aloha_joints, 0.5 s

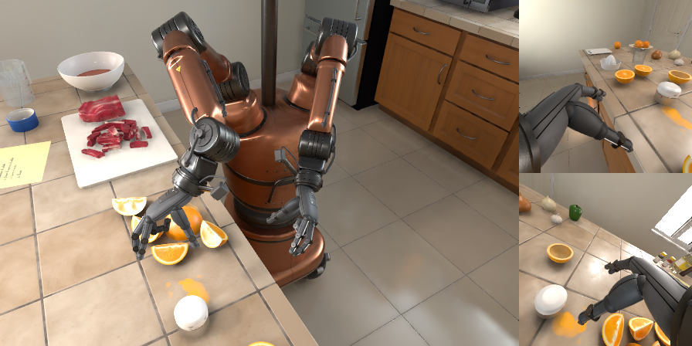R joints 34 30 21 80 -81 64 125, 532 -531 156, 34 -13 -93, -23 -97 6, 81, tips 13 -10 103, 20 89 104, 5 90 106, -9 34 55. L joints -40 64 -7 77 -9 -7 59, 557 -296 89, 0 -75 -66, -100 -1 0, 81, tips 13 10 103, 20 -89 104, 5 -90 106, -9 -34 55. Torso joints 117. Camera 999 -594 694, -68 37 -63, 48 88 0
[-0.707, 1.115, -0.127, 1.350, -0.151, -0.114, 1.037, 1.00, 0.013, 0.010, 0.103, 0.020, -0.089, 0.104, 0.005, -0.090, 0.106, -0.009, -0.034, 0.055, 0.601, 0.532, 0.367, 1.395, -1.417, 1.109, 2.190, 1.00, 0.013, -0.010, 0.103, 0.020, 0.089, 0.104, 0.005, 0.090, 0.106, -0.009, 0.034, 0.055, 0.117]

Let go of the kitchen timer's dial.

[-0.708, 1.115, -0.129, 1.351, -0.150, -0.115, 1.037, 1.00, 0.013, 0.011, 0.104, 0.020, -0.089, 0.104, 0.005, -0.090, 0.105, -0.009, -0.034, 0.054, 0.614, 0.485, 0.361, 1.458, -1.428, 1.081, 2.224, 1.00, 0.013, -0.010, 0.104, 0.020, 0.089, 0.104, 0.005, 0.090, 0.106, -0.009, 0.034, 0.055, 0.117]
